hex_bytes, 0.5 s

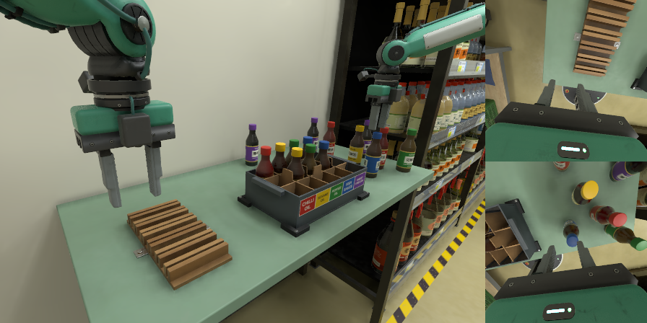R 428 174 824, 0 100 0, 82 0 57, 44. L -147 171 335, 0 100 0, 78 0 62, 44. Base. Camera 353, 1 35 94, 100 -2 0

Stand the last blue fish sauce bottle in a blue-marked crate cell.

8088C38158008008009997FE8057FE80080080099C800800800
